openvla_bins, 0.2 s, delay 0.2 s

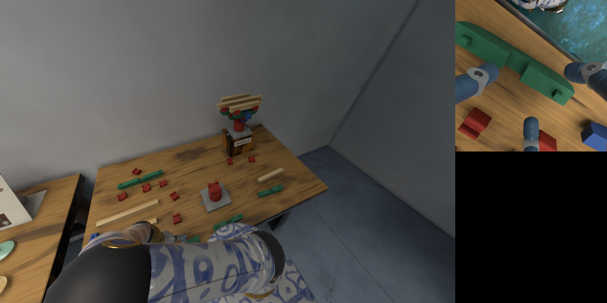R -225 407 636, 13 64 75, -86 45 -24, 72, tips 0 -44 147, 38 22 147, -38 22 146. Base. Head -24 45. Camera 802, 0 -71 -70

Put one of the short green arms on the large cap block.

128 138 139 128 128 128 62 128 135 128 122 125 128 133 125 128 128 128 128 128 128
